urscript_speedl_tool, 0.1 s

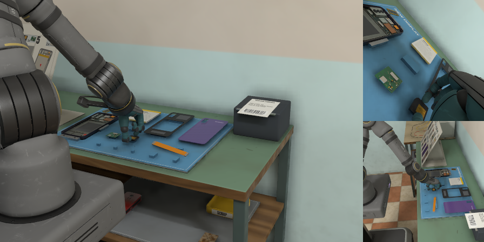R -131 446 1021, 2 100 2, 45 -2 89, 10, tips 14 22 91, 15 54 91, 6 37 57. Base. Camera 1278, -1 36 93, 100 3 0

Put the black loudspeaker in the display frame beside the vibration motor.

speedl(in_tool([0.000, 0.000, 0.000, 0.00, 0.00, 0.00]), a=5)
rq_move(255)
set_thumb([0.000, 0.000, 0.000])
set_index([0.000, 0.000, 0.000])
set_middle([0.000, 0.000, 0.000])
set_base([0.000, 0.000, 0.00])
